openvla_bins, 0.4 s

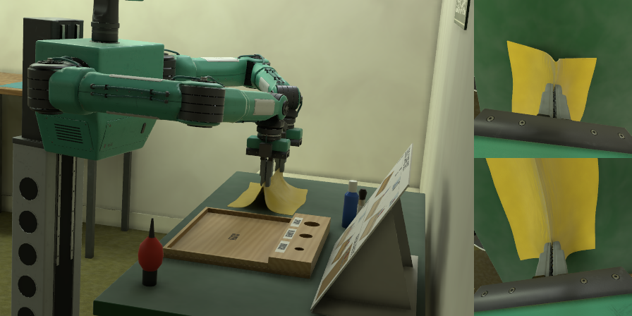R 78 65 2148, -7 97 21, 97 12 -23, 3. L 127 29 2329, -7 98 21, 97 11 -23, 2. Base. Camera 580, 7 -98 -21

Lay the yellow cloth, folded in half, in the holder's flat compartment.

115 87 81 128 128 128 13 114 86 80 128 128 128 0 128 128 128
